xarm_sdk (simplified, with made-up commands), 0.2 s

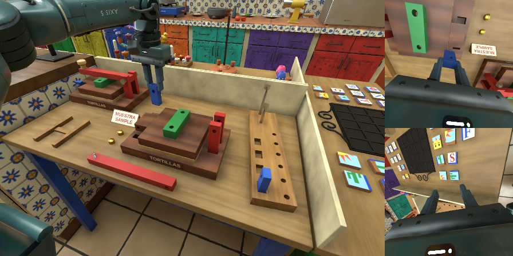R 447 -299 230, 51 -9 -85, -86 -8 -51, 52. L 573 321 181, 0 -1 -100, 12 99 -1, 29. Base. Head 20 38. Camera 111 30 425, 74 27 -61, 34 -94 0
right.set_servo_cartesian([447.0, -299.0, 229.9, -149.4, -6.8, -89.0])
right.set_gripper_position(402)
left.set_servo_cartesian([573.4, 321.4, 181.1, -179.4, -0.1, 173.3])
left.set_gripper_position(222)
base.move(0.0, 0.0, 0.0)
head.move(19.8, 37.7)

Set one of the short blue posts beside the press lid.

right.set_servo_cartesian([447.0, -299.1, 229.8, -149.4, -6.8, -89.0])
left.set_servo_cartesian([580.9, 347.4, 147.1, -180.1, 0.2, 179.3])
left.set_gripper_position(3)
base.move(0.1, 0.2, 0.0)
head.move(19.7, 37.8)
